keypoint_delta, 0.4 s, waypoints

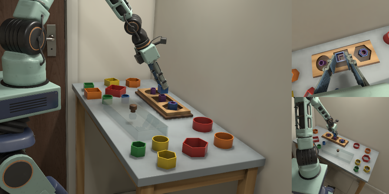R 92 423 1477, 47 87 19, 38 0 -93, 33. Base. Camera 522, 2 31 95, 100 -6 0

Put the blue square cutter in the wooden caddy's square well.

R499522500503499497499499505 B500500500
